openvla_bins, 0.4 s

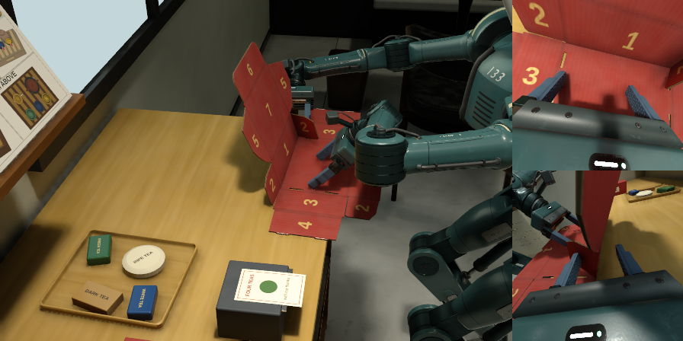R 92 -123 1568, -5 73 -68, -100 -1 6, 64. L 147 -4 1451, -63 53 56, 24 -56 80, 110. Base. Camera 1644, -3 -82 -57

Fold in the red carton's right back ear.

133 134 119 126 128 127 86 128 128 128 128 128 128 255 128 128 128
